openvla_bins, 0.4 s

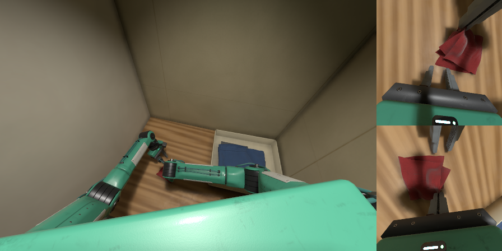R -72 276 862, 5 32 95, 46 -85 26, 3. L -158 218 937, 39 72 58, -48 69 -54, 30. Base. Head -9 52. Camera 905, 0 -62 -79

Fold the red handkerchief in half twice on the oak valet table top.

128 128 128 128 128 128 12 141 138 128 126 131 125 51 128 128 128 128 128
